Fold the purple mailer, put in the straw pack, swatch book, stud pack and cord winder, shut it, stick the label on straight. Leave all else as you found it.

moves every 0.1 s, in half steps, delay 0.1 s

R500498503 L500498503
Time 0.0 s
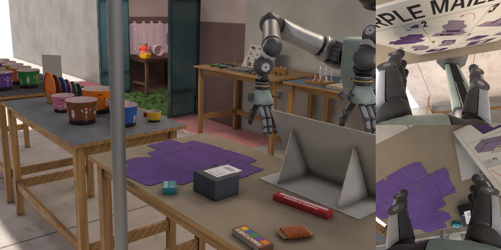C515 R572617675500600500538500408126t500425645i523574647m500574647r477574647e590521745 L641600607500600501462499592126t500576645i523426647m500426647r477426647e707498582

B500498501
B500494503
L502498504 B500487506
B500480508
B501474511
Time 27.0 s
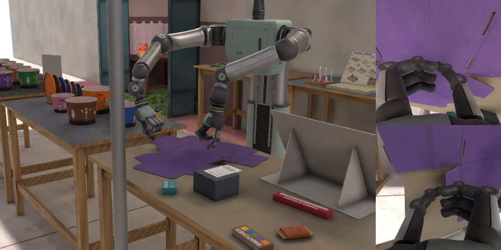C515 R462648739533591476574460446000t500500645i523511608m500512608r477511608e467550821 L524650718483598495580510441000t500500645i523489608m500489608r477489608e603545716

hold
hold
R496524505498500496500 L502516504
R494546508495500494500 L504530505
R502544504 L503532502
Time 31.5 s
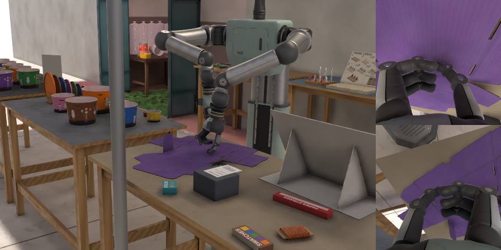C515 R529640765507599492546490412000t500500645i523511608m500512608r477511608e471545815 L524655718482598495579512440000t500500643i523489608m500489608r477489608e602549717

R549570525513524510500
R526562512509514505500
R506542502
R497530500500500500500
R497522500
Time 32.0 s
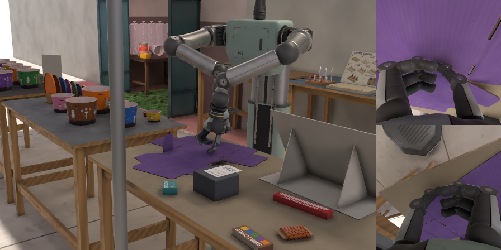C515 R540654770500600500532500405000t500500645i523511608m500512608r477511608e482551803 L524655718482598495579512440000t500499643i523489608m500489608r477489608e602549717

R498514499
hold
Lt500520509
Rt500499501
R497504498
R493502492t500499502
R487498487
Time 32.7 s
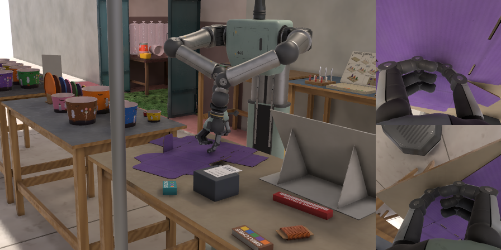C515 R540657770500600500532500405000t500501644i523511608m500512608r477511608e483553803 L524655718482598495579512440000t500499644i523489608m500489608r477489608e602549717

R485498486t500498502
R487498487
R489494489
R489488491
R490480493t500502499
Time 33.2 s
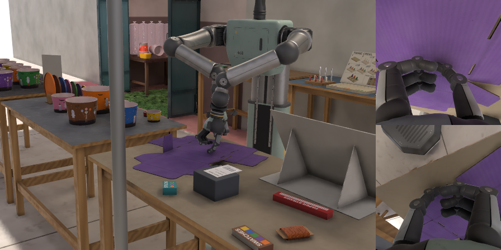C515 R538656768501600500532500405000t500498647i523511608m500512608r477511608e482552804 L524655718481598495580512441000t500499644i523489608m500489608r477489608e602549717

R492476494
R493472492496500499500e491474505
R492470491491500498500t500504498e487476510
R487468490488500499500t500505497
R486466489487500497500t500506497
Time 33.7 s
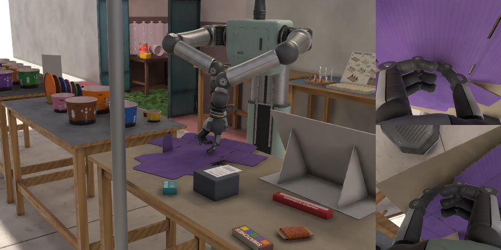C515 R537650767501600498532497405000t500495648i523511608m500512608r477511608e480548805 L524655718481598495580512441000t500499644i523489608m500489608r477489608e602549717

R484466485484500495500t500507496
R483470482481500495500t500508496
R483474482481500495500t500508495
R485478483481500495500t500509495
R492484491481500495500t500509495
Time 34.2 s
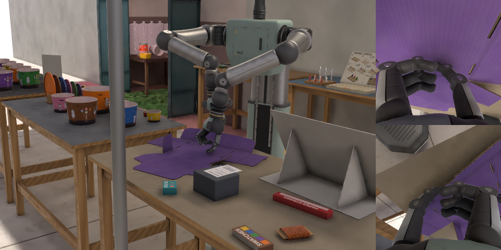C515 R534643764505599485532484407000t500497647i523511608m500512608r477511608e472545813 L524655718481598495580512441000t500499644i523489608m500489608r477489608e602549717

R502492504479500494500t500509495
R514500521480500493500
R523512533482500494500
R526528538484500495500t500498501e484534533
R525536537486498495500t500495503
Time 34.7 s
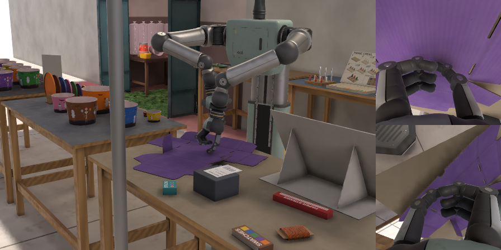C515 R535642767511594467530466411000t500505642i523511608m500512608r477511608e466549823 L524655718481598495580512441000t500499644i523489608m500489608r477489608e602549717

R513526523
R504510508497500500500 Lt500521508
hold
hold
Lt500520508
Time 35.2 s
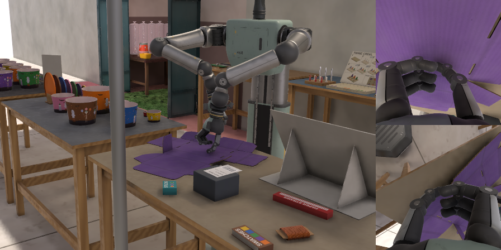C515 R538647772513591461530459414000t500501644i523511608m500512608r477511608e464554828 L524655718481598495580512441000t500499644i523489608m500489608r477489608e602549717

hold
R500500497
R501500496
hold
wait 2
R500532497500498500500
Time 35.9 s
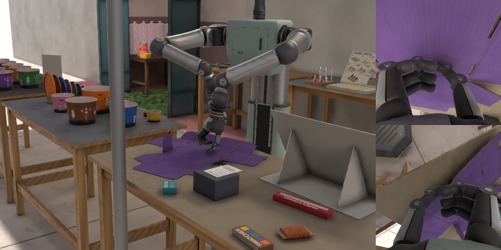C515 R538647771513591461530459414000t500501645i523511608m500512608r477511608e464554827 L524655718481598495580512441000t500499644i523489608m500489608r477489608e602549717

R500558493500496500500
R491546483500496500500
R481518473 Lt500519508
R475502473500504500500
R476494479500508500500e496486499
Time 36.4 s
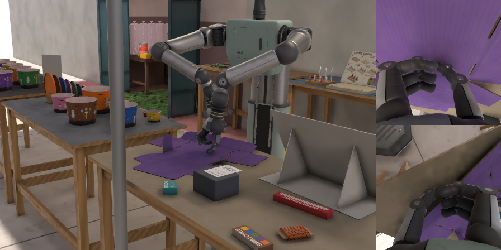C515 R536656767514591462532459414000t500501645i523511608m500512608r477511608e465560828 L524655718481598495580512441000t500499644i523489608m500489608r477489608e602549717

R477476487503510500500 Lt500519509
R478462493506514502500
R472460494506520502500
R466462492503522500500
R457464484500524500500
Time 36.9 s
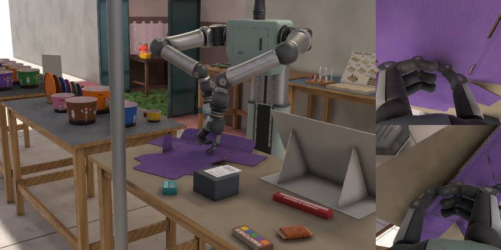C515 R530650764509593463522462410000t500499646i523511608m500512608r477511608e464554827 L524655718481598495580512441000t500499644i523489608m500489608r477489608e602549717

R453470479499522502500 L509526505
R455478470499518502500t500504498 Lt500521509
R457486464500512500500e502482497
R464498462t500505498
R468506463499502502500t500505497
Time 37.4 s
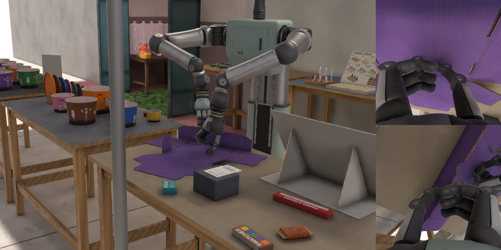C515 R519643758503593463506462407000t500497646i523511608m500512608r477511608e463549829 L523655717481598494580512441000t500498644i523489608m500489608r477489608e602549717

R473512466t500506497
R478514470
R484516475
R491514485t500504498 Lt500521509
R505498506 Lt500522509
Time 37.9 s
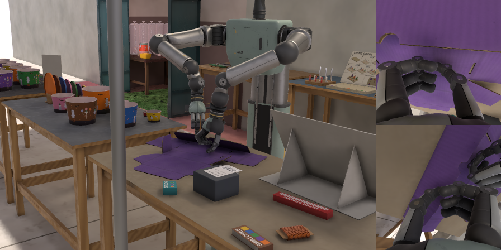C515 R513646750502593462505462408000t500500645i523511608m500512608r477511608e464550827 L523655717481598494580512441000t500498644i523489608m500489608r477489608e602549717

R520482526
R533482543
R538490549t500501500e499494504
R538504549
R536514548502498501500t500499501
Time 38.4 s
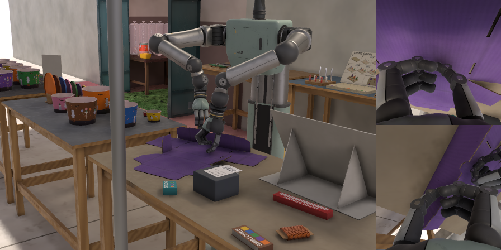C515 R518643758502592462505462408000t500503643i523511608m500512608r477511608e462549829 L523655717481598494580512441000t500499644i523489608m500489608r477489608e602549717

R527504546504484501500t500498501
R523488545506470502500
R511482544505466504500t500498501
R503486545505464504500 Lt500523508
R494492541506464502500e485484536
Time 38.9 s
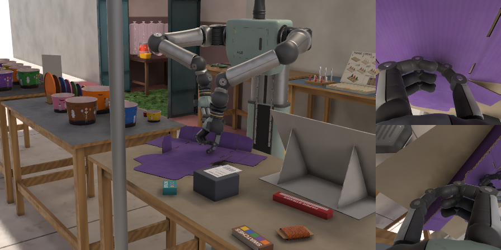C515 R524643771507594465522465409000t500501644i523511608m500512608r477511608e461549833 L523655717481598494580512441000t500499644i523489608m500489608r477489608e602549717

R486498537506464502500e486484537
R478502531506464502500e489486537
R472502526506464502500 Lt500521509
R468506518506466502500
R466506512505464504500
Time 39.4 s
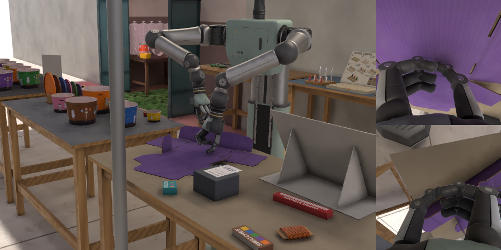C515 R520642781514595473552470420000t500501645i523511608m500512608r477511608e457545843 L523655717481598494580512441000t500500643i523489608m500489608r477489608e602549717

R465508503505464504500
R466508499506466505500
R468510493506466505500 Lt500520509
R473510492506464502500
R479508491506464502500
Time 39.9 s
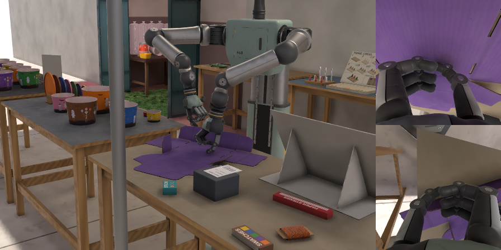C515 R510645782518597483577476441000t500501645i523511608m500512608r477511608e456543846 L523655717481598494580512441000t500500643i523489608m500489608r477489608e602549717

R488506493505468504500e508488470
R494504495503480502500
R500502497502492501500
hold
hold
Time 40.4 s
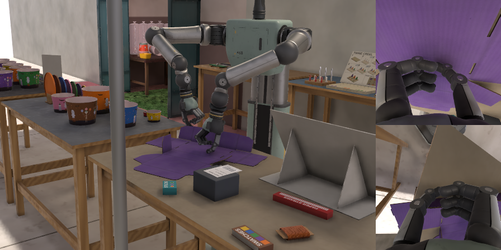C515 R507646780519598491589479459000t500501645i523511608m500512608r477511608e457541842 L523655717481598494580512441000t500499643i523489608m500489608r477489608e602549717

R476504492500498500500
R454506485500496500500
R456498479500496500500
R471488472
R474484465
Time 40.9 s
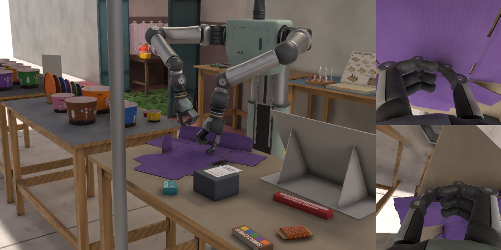C515 R500647778520598492590479461000t500501645i523511608m500512608r477511608e457541842 L523655717481598494580512441000t500499643i523489608m500489608r477489608e602549717

R475486458t500499500
R477492452
R485496448e516494457
R496498446
R506496446 Lt500520509
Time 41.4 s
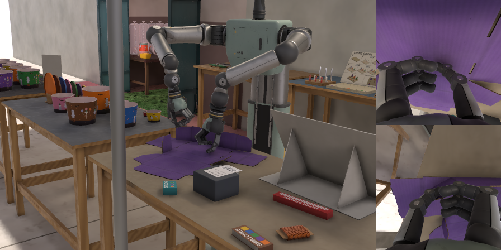C515 R493645766520598492590479462000t500500645i523511608m500512608r477511608e459540835 L523655717481598494580512441000t500499644i523489608m500489608r477489608e602549717

R519498452
R530498458
R540498468
R548496477
R553494493t500501500
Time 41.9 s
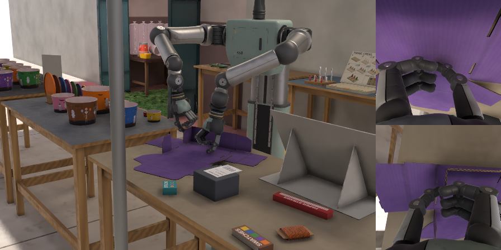C515 R498644755519598492590479461000t500499645i523511608m500512608r477511608e465540824 L523655717481598494580512441000t500499644i523489608m500489608r477489608e602549717

R557494508
R552498517 Lt500521509
R546502523e501500496
R533504520
R516500515
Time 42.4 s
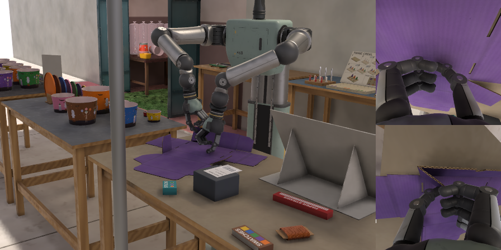C515 R512643756519598492590479462000t500499645i523511608m500512608r477511608e466541821 L523655717481598494580512441000t500499644i523489608m500489608r477489608e602549717

R483492502t500502500
R452484493 L514522505
R436486501t500501500 L514506505t500522509
R437492520 L517488501
R448498535t500499500 L532472474502498504500t500521508
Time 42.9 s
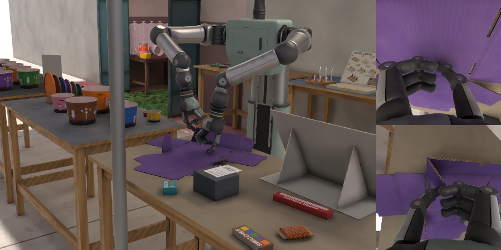C515 R508641757519598492590479462000t500501645i523511608m500512608r477511608e464539825 L523655718481598495580512441000t500499644i523489608m500489608r477489608e602549717

R458500538 L547462445505494514500t500516506
R455488506498506506500 L557458426507492518500t500497499e595478472
R454474462496512512500e507482485 L558464421505494516500t500484494
R485486428496514512500e526486444 L555472421505496514500t500482493
R521508410496512512500 L555478419505494514500t500487494
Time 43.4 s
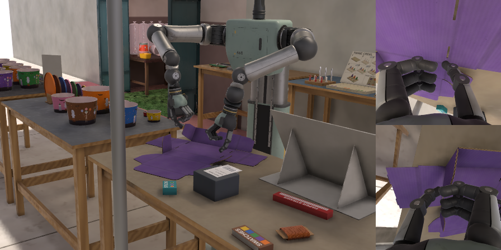C515 R492639759515598489589481458000t500500645i523511608m500512608r477511608e461537832 L535646704472596497580522445006t500513651i523489608m500489608r477489608e622544711

R551526411496512512500 L555486419506494515500
R563534418494512511500 L555500421507494518500
R564548433494510511500 L546526434507492520500
R556556447494510511500 L535548451507492520500
R534538473 L520538475505494514500
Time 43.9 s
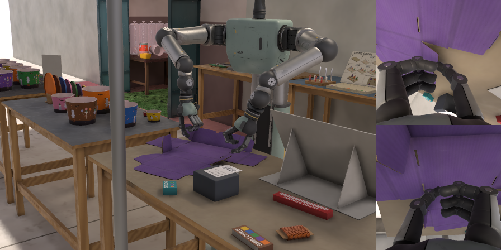C515 R503646737504599485585488449000t500500645i523511608m500512608r477511608e475542810 L548645683457590501579538451000t500501645i523489608m500489608r477489608e641546711

R510512493
R499500504
L498496506
hold
hold
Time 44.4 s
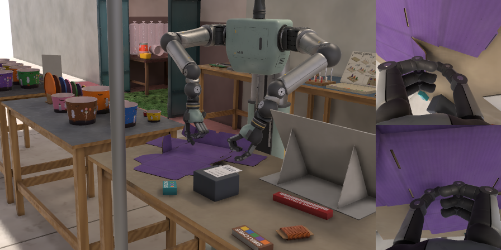C515 R508651733501599483584490447000t500500645i523511608m500512608r477511608e479546806 L550650679452588502577543454000t500501645i523489608m500489608r477489608e644550711

hold
R499498504
hold
hold
hold
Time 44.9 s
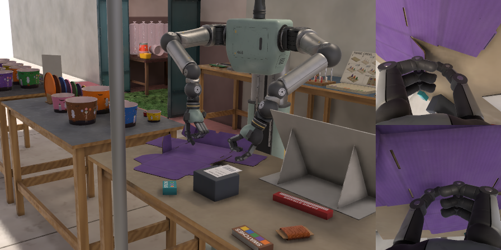C515 R508651733501599483584490447000t500500645i523511608m500512608r477511608e479546806 L551650679452588502577543454000t500501645i523489608m500489608r477489608e644550711

hold
R502514501 L498512503
R504530501 L495524506
R503532502 L490526513
R502524501e510514490 L483516515
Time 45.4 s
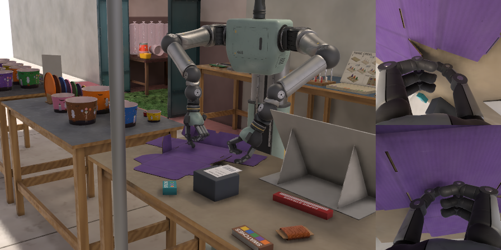C515 R508654733501599483584490447000t500500645i523511608m500512608r477511608e480548805 L550653679452588502577543454000t500501645i523489608m500489608r477489608e643552711

R500522503e509510492 L471508521500500503500e477512500
R502524504 L463500525502502507500e476506499
R504524501500500500500 L467484520502502507500
R506522502 L476468515502502504500
Rt500494504 L474456510500504497500
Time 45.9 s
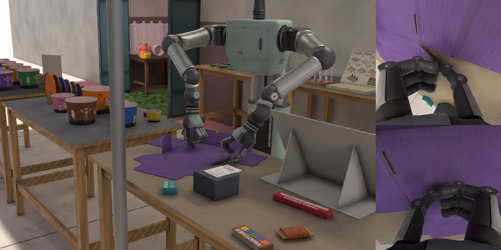C515 R507657733501598482584489447000t500506640i523511608m500512608r477511608e480549805 L542653685449586503575547454000t500501645i523489608m500489608r477489608e639554711

Rt500491506 L468454516496506492500
Rt500490507 L455458523495506491500t500499500
Rt500490507 L449470527496506492500
Rt500489508 L447486530498508496500
Rt500488508 L444498530500508497500t500498499
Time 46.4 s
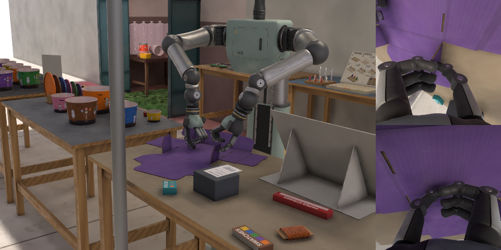C515 R508657733501598482584489447000t500506640i523511608m500512608r477511608e480550805 L532643690454589503575541448000t500501646i523489608m500489608r477489608e632548710

Rt500487509 L451514528500508497500
L456524524500508500500e445512509
Rt500486509 L466532522t500498499
Rt500484509 L473534515499502502500
Rt500483509 L484534511500502500500
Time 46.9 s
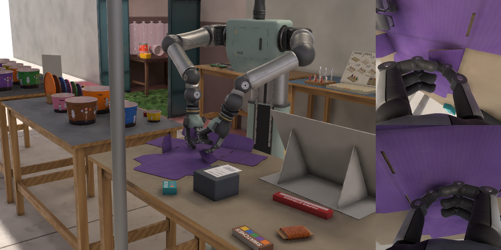C515 R508657733502598482584489447000t500505642i523511608m500512608r477511608e480549805 L520649697455589506572540444000t500500645i523489608m500489608r477489608e618550712

Rt500482510 L491528505
Rt500481510 L495518504
Rt500480510 L502506501
Rt500480510 L513476493t500501501
Rt500479510 L527448481t500502501
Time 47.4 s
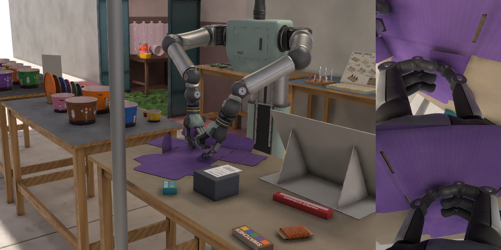C515 R508656732502598482584489447000t500503643i523511608m500512608r477511608e480549805 L518653698455589506572540443000t500498644i523489608m500489608r477489608e615554714

L543444470t500502501
Rt500478510 L555458464
L566470457e552472492
Rt500478509 L569472457
L570468491500504493500
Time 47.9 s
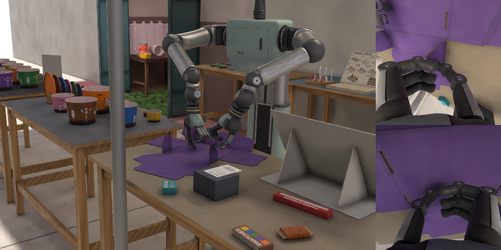C515 R509656732502598482584488447000t500502644i523511608m500512608r477511608e480549805 L533641689455589506572540443000t500499645i523489608m500489608r477489608e627546711

Rt500478509 L569464528503506487500
L568470552503508487500
L568482565501506488500
Rt500478509 L568490570501506488500e552484505
Rt500477509 L564494572503506490500e549486505
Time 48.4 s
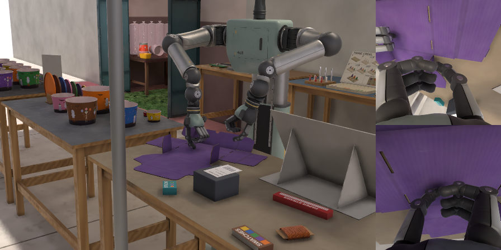C515 R509656732502598482584488447000t500502644i523511608m500512608r477511608e480549805 L550635697463593509572534440000t500500645i523489608m500489608r477489608e643539711

L564500574503504490500e548490507
L563504576502504491500e544492509
L561506578502506491500e541498509
Rt500477508 L559508578501506488500e530504508
L555514580503506487500e519506505
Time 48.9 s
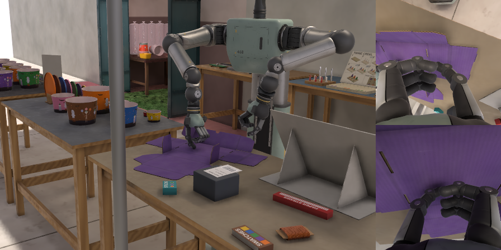C515 R509656732502598482584489447000t500501644i523511608m500512608r477511608e481549805 L570635719472595511572529437000t500500645i523489608m500489608r477489608e657537713

L547518579503506487500e506506502
L535530580503506487500e485512496
L515544572503506487500e459518488
L477552540e433524486
Rt500479509 L446552504
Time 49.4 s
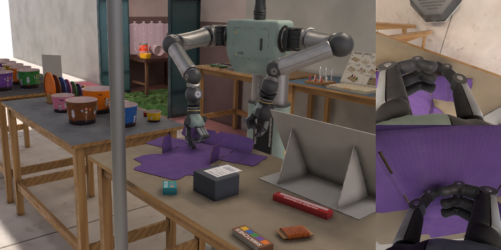C515 R509656732502598482584489447000t500500643i523511608m500512608r477511608e481550805 L579644739484598514572521434000t500500645i523489608m500489608r477489608e656540713

L456534494
L482510497
hold
Rt500479509
hold
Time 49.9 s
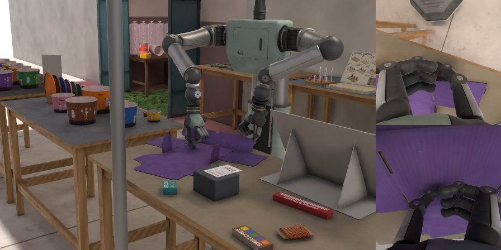C515 R509656732502598482584489447000t500501643i523511608m500512608r477511608e481549805 L572650738484598514572521434000t500500645i523489608m500489608r477489608e646544711

hold
L497500500
L496500499
hold
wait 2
Rt500480510 L498498486
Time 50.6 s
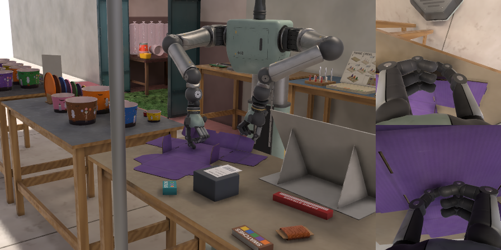C515 R509656732502598482584489447000t500501643i523511608m500512608r477511608e481549805 L571650738484598514572521434000t500500645i523489608m500489608r477489608e646544711

L498494470
L491482463
L482474461
Rt500478509 L473476454
L466482449
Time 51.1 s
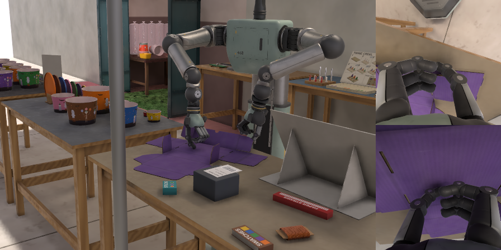C515 R509656732502598482584489447000t500502644i523511608m500512608r477511608e480549805 L570646731484598514572522434000t500500645i523489608m500489608r477489608e646542711

L460488454e465488496
L455494460e455488496
L451498472e451494498
L448500485e451500498
L448500498e452504501
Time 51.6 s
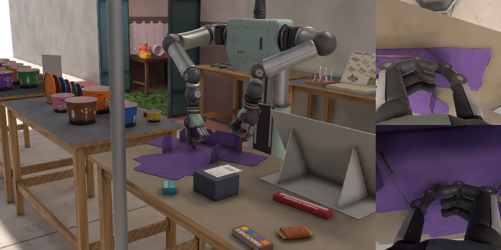C515 R509656732502598482584489447000t500502644i523511608m500512608r477511608e481549805 L559643720484598514572522434000t500500645i523489608m500489608r477489608e637539710

Rt500478509 L449498511e453504502
L453498525
Rt500477509 L460496535
L472494546
Rt500477508 L486494555
